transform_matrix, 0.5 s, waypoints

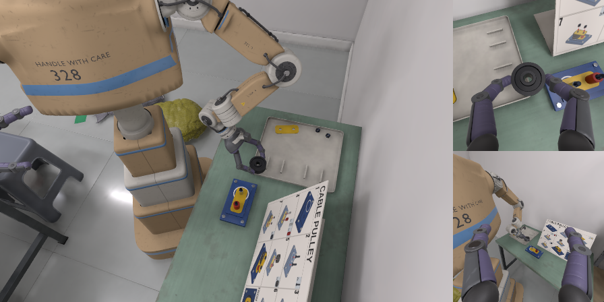R 301 -116 522, -13 99 -7, 99 13 0, 126, tips 0 -74 146, 0 74 147. L 233 389 86, 49 49 -72, 70 -71 -1, 52, tips 0 34 146, 0 -35 146. Base. Camera 735 254 993, -54 4 -84, 20 98 -8
right matrix: -0.011 0.992 -0.128 0.301 0.069 0.128 0.989 -0.116 0.998 0.002 -0.070 0.522; gripper: 0.126; thumb: 0.000 -0.074 0.146; index: 0.000 0.074 0.147
left matrix: 0.518 0.702 0.488 0.233 0.505 -0.712 0.488 0.389 0.690 -0.006 -0.724 0.086; gripper: 0.052; thumb: 0.000 0.034 0.146; index: 0.000 -0.035 0.146
base: 0.000 0.000 0.000

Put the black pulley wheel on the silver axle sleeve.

left matrix: 0.643 0.460 0.612 0.291 0.333 -0.888 0.318 0.320 0.690 -0.001 -0.724 0.096; gripper: 0.037; thumb: 0.000 0.020 0.143; index: 0.000 -0.015 0.142
